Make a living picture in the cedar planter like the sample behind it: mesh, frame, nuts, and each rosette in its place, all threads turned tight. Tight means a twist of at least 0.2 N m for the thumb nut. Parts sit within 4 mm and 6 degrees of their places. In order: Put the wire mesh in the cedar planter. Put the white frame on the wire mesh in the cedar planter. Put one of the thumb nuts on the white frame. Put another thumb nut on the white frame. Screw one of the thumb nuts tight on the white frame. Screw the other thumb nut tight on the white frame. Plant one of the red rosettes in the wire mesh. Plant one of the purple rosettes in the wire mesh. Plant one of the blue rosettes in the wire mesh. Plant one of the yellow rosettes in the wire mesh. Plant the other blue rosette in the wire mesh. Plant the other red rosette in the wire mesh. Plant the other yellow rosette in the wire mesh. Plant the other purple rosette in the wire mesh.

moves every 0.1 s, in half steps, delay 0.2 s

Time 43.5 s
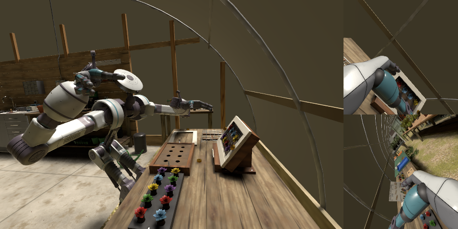C510 R443496400588517456453522414119t521486652i530630654m506630655e332564429 L548545529525515404404491474119t521513652i530370654m506370654e529575677

hold
B500499500
B498496501
B497492503
B495488505
B493484506
B492481507
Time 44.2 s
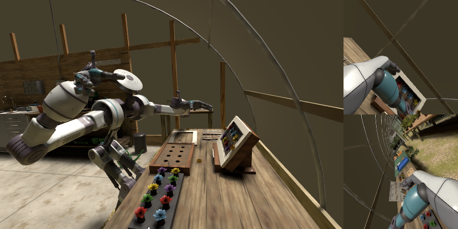C510 R443496399589517457454522414119t521486652i530630654m506630655e331564427 L547545529525515404404491473119t521513652i530370654m506370654e526575676

B491477508
B490474510
B488471511
B487469512
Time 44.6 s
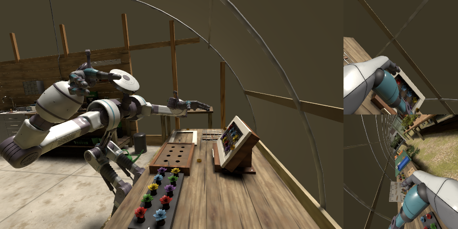C510 R440496394589517459456522413119t521486652i530630654m506630655e328564419 L541545526527515405405491471119t521513652i530370654m506370654e517575673

B486467512
B486464513
B485463514
B485462514
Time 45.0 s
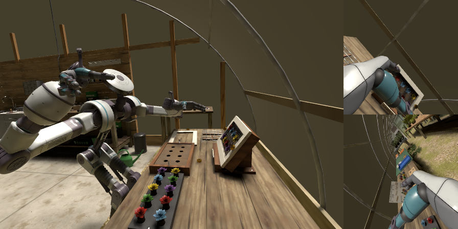C510 R437496387591517462459522412119t521486652i530630654m506630655e324564406 L533545522531515406406491468119t521513652i530370654m506370654e503575667

B484461514
B484460514
B484460515
B484461515
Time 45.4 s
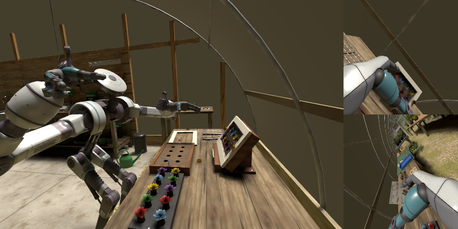C510 R433496377592517466463522410119t521486652i530630654m506630655e319564392 L524545516535515407407491464119t521513652i530370654m506370654e487575660

B485462514
B485463513
B486465513
B486467513
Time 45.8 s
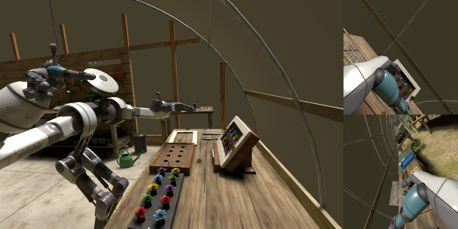C510 R429496367594517470466522408119t521486652i530630654m506630655e315564377 L514545510539515409409491460119t521513652i530370654m506370654e472575653

B487469512
B489471510
B490475509
B491478508
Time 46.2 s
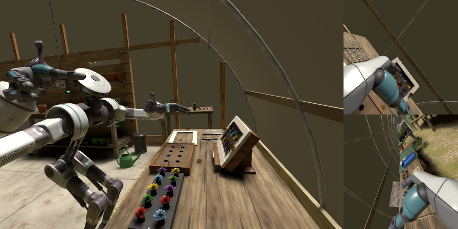C510 R427496359595517473470522407119t521486652i530630654m506630655e312564365 L506545504542515410410491456119t521513652i530370654m506370654e459575646

B492481507
B494485506
B495489504
B497493503
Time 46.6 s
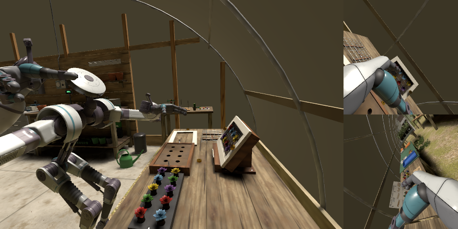C510 R425496353595517476472522406119t521486652i530630654m506630655e311564358 L501545500544515411411491454119t521513652i530370654m506370654e452575642

hold
hold
hold
hold
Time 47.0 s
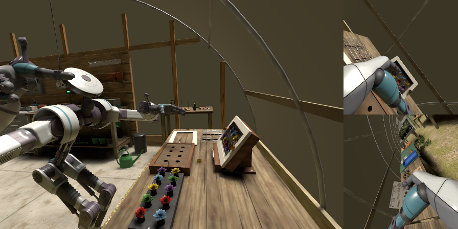C510 R425496351596517476473522406119t521486652i530630654m506630655e311564356 L500545500545515412412491454119t521513652i530370654m506370654e450575641

hold
hold
hold
L500502500
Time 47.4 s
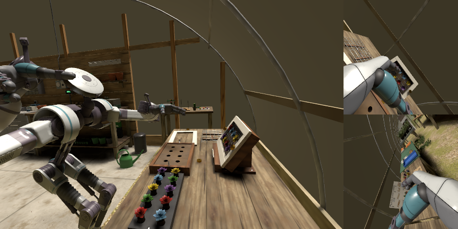C510 R425496352596517476473522406119t521486652i530630654m506630655e311564356 L500545500545515412412491454119t521513652i530370654m506370654e450575641

L500506496499502503500
L501508493501504506500
L500512491500506509500
L499514489500506509500e501494502
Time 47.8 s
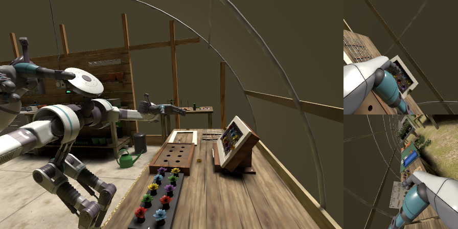C510 R425496352596517476473522406119t521486652i530630654m506630655e311564356 L500546499543516411411489455119t521513652i530370654m506370654e450575641

L498518487500508509500e499492503
L497518486499508512500e501490502
L497520486498510514500e499492503
L495522482499512516500e500492504
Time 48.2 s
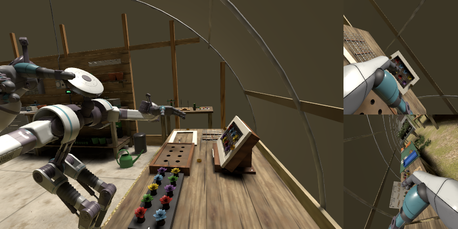C510 R425496352596517476473522406119t521486652i530630654m506630655e311564356 L499550496537518409410483460119t521513652i530370654m506370654e450574641

L494524483498512519500e501492502
L493524481497512521500e501492502
L490524480496514522500e499490503
L489522479496514522500e501488506
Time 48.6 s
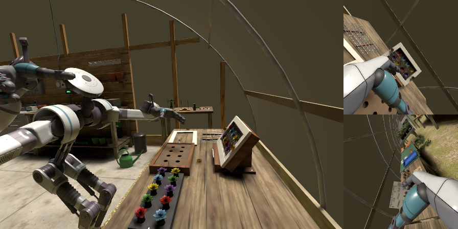C510 R425496352596517476473522406119t521486652i530630654m506630655e311564356 L498555492526521406410470468119t521513652i530370654m506370654e450573641

L487524480495514525500e501488506
L486520480491514527500e500488504
L486516480490514530500e499488507
L484514481489514531500e499486507
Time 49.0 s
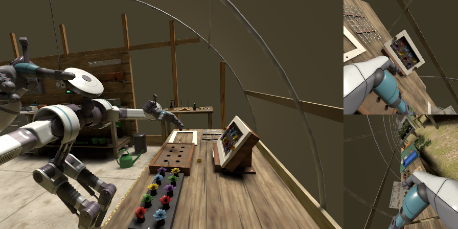C510 R425496352596517476473522406119t521486652i530630654m506630655e311564356 L494560487513520403415452479119t521514652i530370654m506370654e451570642

L484508481487514531500e500484504
L484504481486514534500e500486504
L485496483484514535500e500484504
L487492484482512536500e500484504
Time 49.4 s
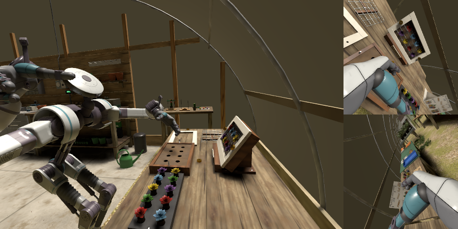C510 R425496352596517476473522406119t521486652i530630654m506630655e311564356 L490561483499511401427432493119t521514652i530370654m506370654e451568642

L491486487479510538500e499484503
L496478488477508539500e499484503
L500472491475506540500e499484503
L506464495474502540500e500484504
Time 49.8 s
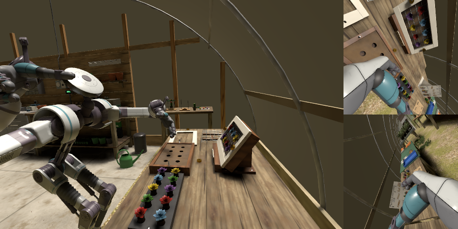C510 R425496352596517476473522406119t521486652i530630654m506630655e311564356 L488558480491494401449414509119t521514652i530370654m506370654e451564643

L514458497472500541500e499484507
L522456500470498542500e498484505
L531448504470496542500e498482505
L539448510468494543500e498484505
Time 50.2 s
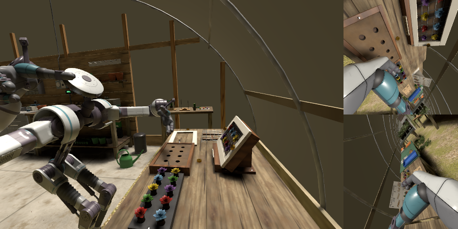C510 R425496352596517476473522406119t521486652i530630654m506630655e311564356 L491548479497472404477407528119t521514652i530370654m506370654e450561644

L549448513466492544500e499486503
L559446519465488542500e496486506
L569448525466484544500e496484506
L575452532466482544500e496484506
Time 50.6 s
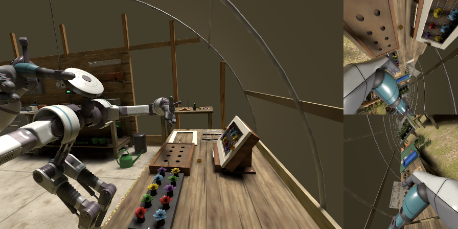C510 R425496352596517476473522406119t521486652i530630654m506630655e311564356 L502536482515451414504413550119t521514652i530370654m506370654e450557645

L583454539466480544500e496484506
L591462546466478544500e496484506
L596468552467476546500
L599478557469474545500
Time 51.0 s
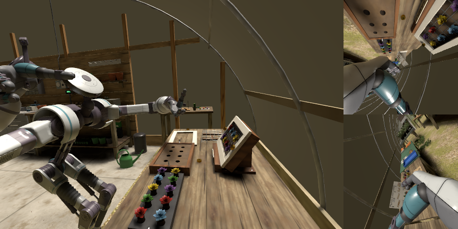C510 R425496352596517476473522406119t521486652i530630654m506630655e311564356 L521525491545442432521433571119t521514652i530370654m506370654e449554646

L600486564469472545500
L598494569470470547500
L594502573472470546500e495476507
L591512577474470545500e495484507
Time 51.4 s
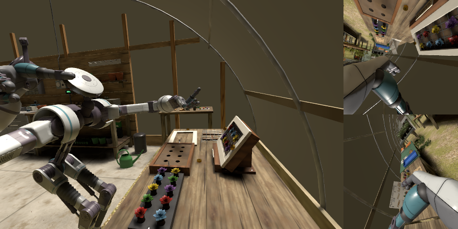C510 R425496352596517476473522406119t521486652i530630654m506630655e311564356 L544522505575450457523459588119t521514652i530370654m506370654e449551647

L587524579474468547500e497486504
L581530580476468546500e497482504
L570536581478470545500e497484504
L562542581478470545500e493482508
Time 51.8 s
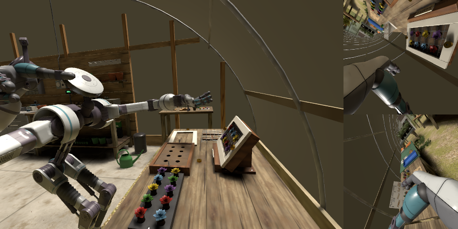C510 R425496352596517476473522406119t521486652i530630654m506630655e311564356 L563528523595472484512483598119t521514652i530370654m506370654e448547649

L553548578481470546500e496482505
L544548574480472544500e496484505
L536554571482474543500e497488504
L526554568483476542500e497488504
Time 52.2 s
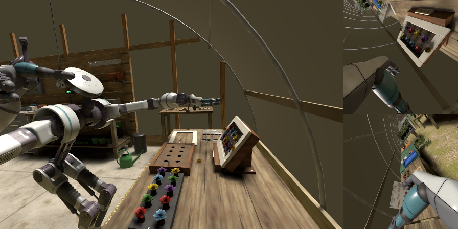C510 R425496352596517476473522406119t521486652i530630654m506630655e311564356 L576539541600504507493499600119t521514652i530370654m506370654e447544650

L517554563483476542500
L509550558483478542500
L505550554485480541500
L498546548486482539500
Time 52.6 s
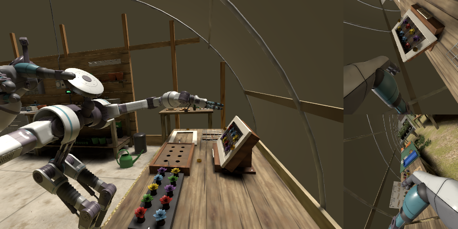C510 R425496352596517476473522406119t521486652i530630654m506630655e311564356 L579552556591536521475506597119t521514652i530370654m506370654e446542651

L492546542487482536500
L488544538487484536500e498486501
L485538532489486535500e496486502
L481530528490488532500e498490501
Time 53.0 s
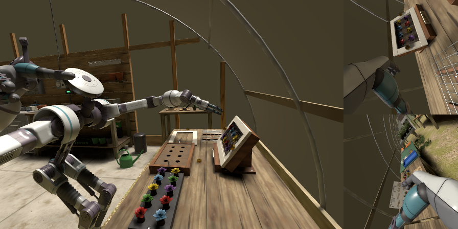C510 R425496352596517476473522406119t521486652i530630654m506630655e311564356 L577563566575561527461507592119t521514652i530370654m506370654e445540652

L479530524489490531500e496492505
L480526522490490528500e494492505
L480524519490492525500e498490501
L480516514491494522500e498490501
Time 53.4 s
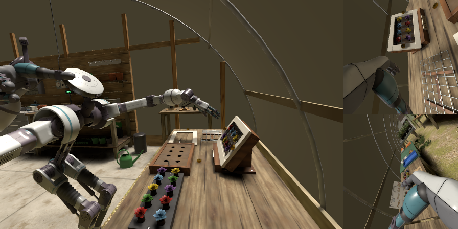C510 R425496352596517476473522406119t521486652i530630654m506630655e311564356 L572570571557578527452505588119t521514652i530370654m506370654e444538653

L480516513491494522500e500496500
L480516510492494520500e500496500
L484508508493496517500
L485506505494496514500
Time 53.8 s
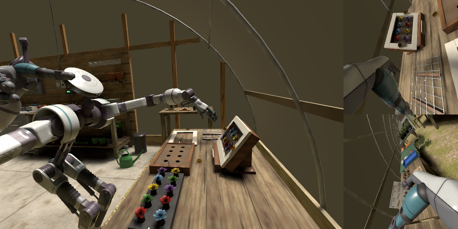C510 R425496352596517476473522406119t521486652i530630654m506630655e310564356 L567574574543587524448502585119t521514652i530370654m506370654e444537653

L487508505496496513500
L490504503497498511500
L492504502497500508500
L495504503e497492504
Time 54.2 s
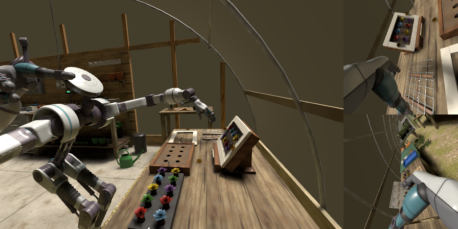C510 R425496352596517476473522406119t521486652i530630654m506630655e310564356 L564575575534592522446500584119t521514652i530370654m506370654e444537653

L496500502499498503500
hold
hold
hold
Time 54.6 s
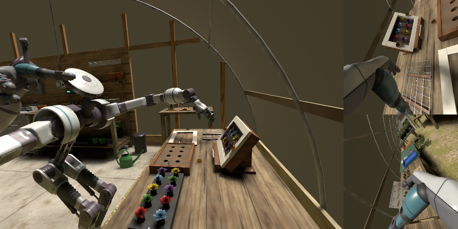C510 R425496352596517476473522406119t521486652i530630654m506630655e311564356 L563575575532592521445500584119t521514652i530370654m506370654e443535653

hold
L500502500
hold
Li499500500m500502500
Li497500500m500524498
Li494500500m500553482
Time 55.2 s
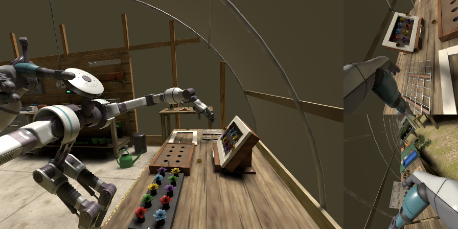C510 R425496352596517476473522406119t521486652i530630654m506630655e311564356 L563576575532593521445500584119t521514652i530370654m506370654e443536653

Li493500499m502566454
Lm503548449
Lm502521464
hold
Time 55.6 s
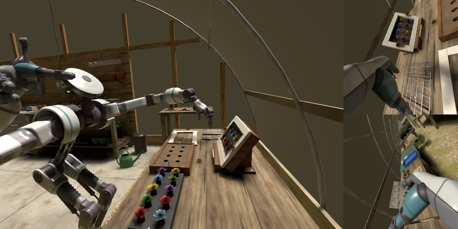C510 R425496352596517476473522406119t521486652i530630654m506630655e311564356 L563576575532593521445500584086t521514652i522374654m508441613e443536653

Lm500502492
Li500501500m500500494
L506508499t500497501i500504501
L516518496t500493501i500506500
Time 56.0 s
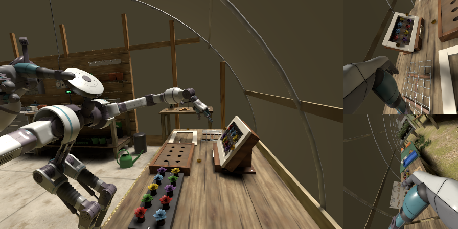C510 R425496352596517476473522406119t521486652i530630654m506630655e311564356 L563576575532593521445500584082t521514652i522376654m508446595e443536653

L530536493t500490501i499506499
L543552492t500489501i500507499
L545562491t500490500i500508499
L537562493t500490500i500509500
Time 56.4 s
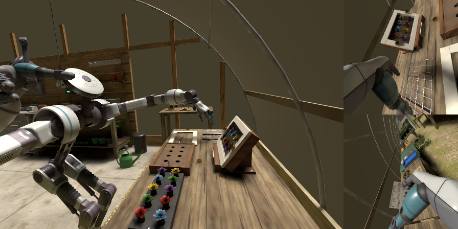C510 R425496352596517476473522406119t521486652i530630654m506630655e311564356 L569583574531593521445500584067t522503653i522386655m508446593e447539649

L526558494t500489500i500504500e515520481
L516554496t500501500e508516489
L508544498499500498500t500493500i500510500m500500498e503514496
L502536499t499500500i500501500m501500500
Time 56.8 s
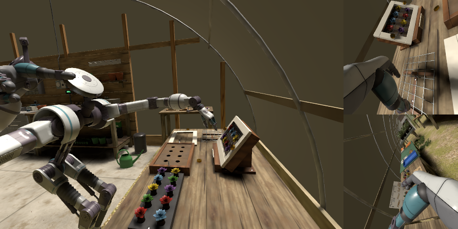C510 R425496352596517476473522406119t521486652i530630654m506630655e311564356 L575595573531593521445499584053t522493654i522393655m508446593e451543645

L500520500t500497500i500501500
L500508500t500498500i500497500m500500501
hold
hold
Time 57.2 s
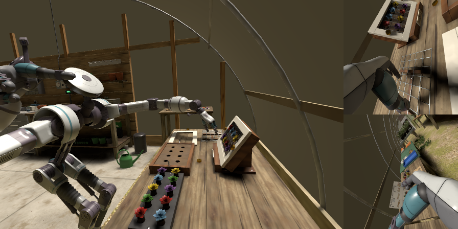C510 R425496352596517476473522406119t521486652i530630654m506630655e311564356 L575601573532593521445500584049t522490654i522396655m509446593e451545645

hold
L501502502
L501506502
L502510504
L502510504
L501510502
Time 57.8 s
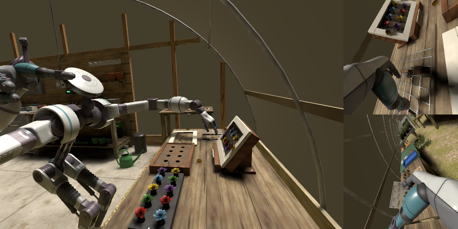C510 R425496352596517476473522406119t521486652i530630654m506630655e311564356 L575601573532593521445500584048t521489654i522396655m508446593e451546645

L501510502
L500510500
L500510500
L500510500
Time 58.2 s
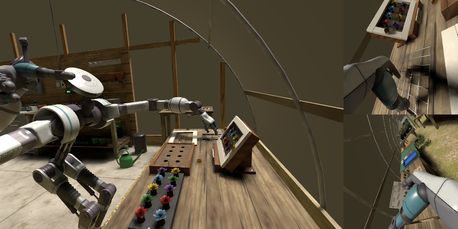C510 R425496352596517476473522406119t521486652i530630654m506630655e311564356 L576603573532593521445500584048t521489654i522396655m508446593e451547645

L500510500
L500510500
L500512500
L500512500
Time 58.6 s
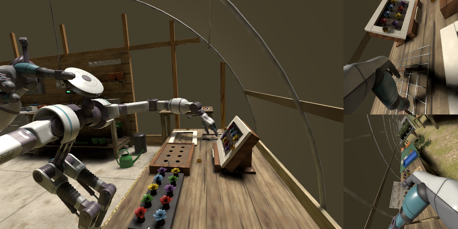C510 R425496352596517476473522406119t521486652i530630654m506630655e311564356 L576606573532593521445500584048t521489654i522396655m508446593e451548645

L500510500
L500510500
L500510500
L500512500
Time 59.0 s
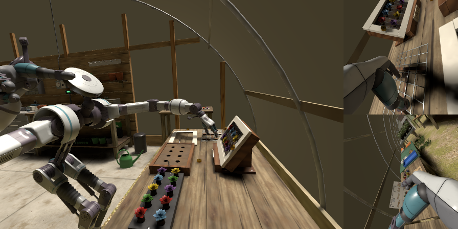C510 R425496352596517476473522406119t521486652i530630654m506630655e311564356 L576608573532593521445500584048t521489654i522396655m508446593e451549645

L500510500
L500508500
L500500500
hold
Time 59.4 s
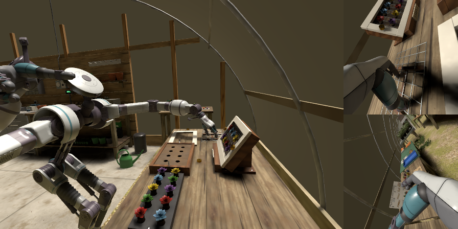C510 R425496352596517476473522406119t521486652i530630654m506630655e311564356 L576610573532592521445500584048t521489653i522396655m508446593e451550644

hold
hold
hold
hold
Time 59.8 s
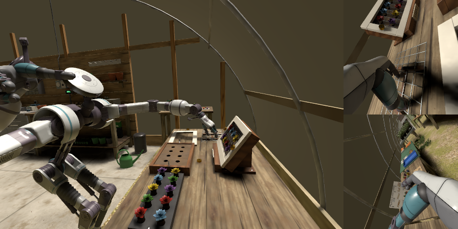C510 R425496352596517476473522406119t521486652i530630654m506630655e311564356 L576610573532593521445500584048t521489654i522396655m508446593e451550645

L501500502t500499500i499501500
Lt500495500i500505500
Lt500492500i500508500
Lt500489500i500510500
Lt500497500i500503500m500500499
Lt501495499i501505499m500500497
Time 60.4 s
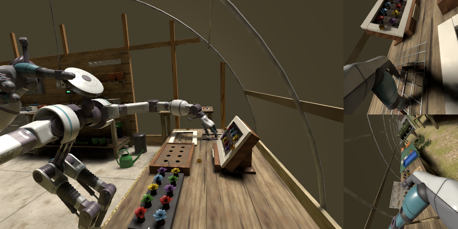C510 R425496352596517476473522406119t521486652i530630654m506630655e311564356 L576610574532593521445500584039t521484654i521402655m508446593e451550645

Lt501492499i501509499m500501496
Lt501491499i501509499m500500496
Lt501488499i501512499m500500496
Lt501487499m500500496
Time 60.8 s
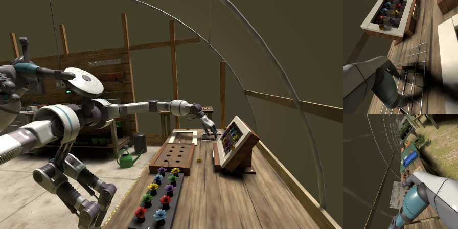C510 R425496352596517476473522406119t521486652i530630654m506630655e311564356 L576610574532593521445500584034t521480653i522406654m508446589e451550645

Lm500500496
Lm500500496
Lm500500496
L500496500
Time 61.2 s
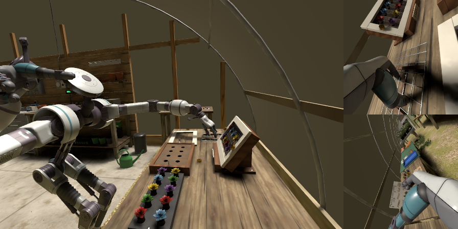C510 R425496352596517476473522406119t521486652i530630654m506630655e311564356 L576610574532593521445500584033t521479653i522406655m508446584e451550645

L500478500m500499497
L496456500
L486440503
L471436506t501489499i501510499m500499499
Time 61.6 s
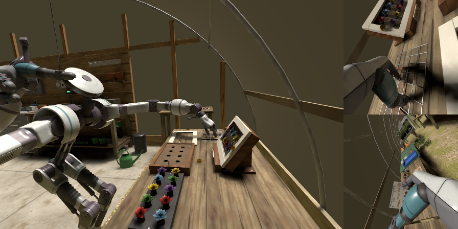C510 R425496352596517476473522406119t521486652i530630654m506630655e311564356 L576605573532593521445500584033t521479653i522406655m508445580e450548645

L449434510t501490499e467470541
L428438512e454466555
L411450501t500491499i501509499
L402462480
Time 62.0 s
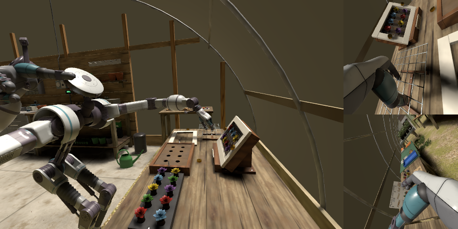C510 R425496352596517476473522406119t521486652i530630654m506630655e311564356 L566592575532592521445500584034t522479654i522406655m508444579e444542653

L407478451
L418486427e494486505
L428492411e505484493
L432496407e517488480
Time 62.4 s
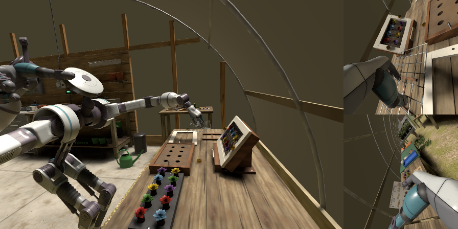C510 R425496352596517476473522406119t521486652i530630654m506630655e311564356 L546586566532592521445501584034t522479654i522406655m508444579e438540660

L437498404e524490472
L442500404e529488465
L445502400
L445502400
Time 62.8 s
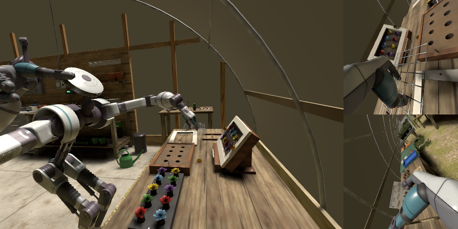C510 R425496352596517476473522406119t521486652i530630654m506630655e311564356 L533586546532592521445500584034t522479654i522406655m508444579e443537654

L445502400e537490450
L445500400500502500500e537484445
L446500399e539488440
L446500399e540488433
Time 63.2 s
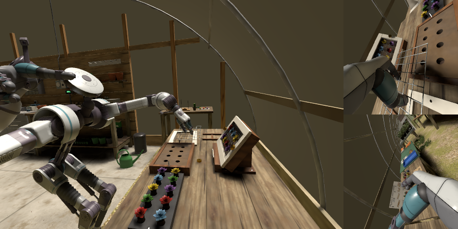C510 R425496352596517476473522406119t521486652i530630654m506630655e311564356 L521586525532592521445500584034t521479654i522406655m508444579e451535644

L445502402e540494428
L445502402e538492425
L445502402e536490421
L446502404e533488416
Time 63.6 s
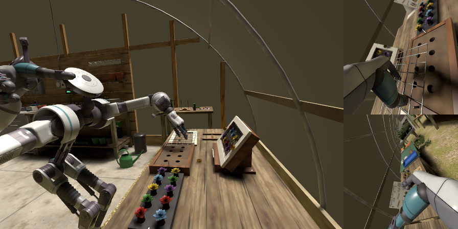C510 R425496352596517476473522406119t521486652i530630654m506630655e311564356 L510586504532592521446500584034t521479654i522406655m508444579e459533628

L450512411e529496425
L461522428498502501500e523506435
L475530456
L491528482
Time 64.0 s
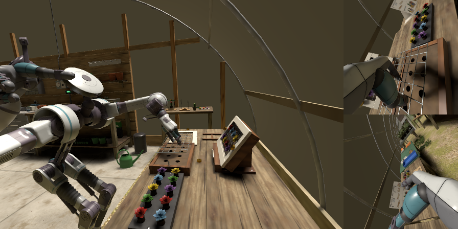C510 R425496351596517476473522406119t521486652i530630654m506630655e311564356 L499589485532592520446500584034t521479654i522406655m508444579e465532612

L498516496
hold
L498498501
hold
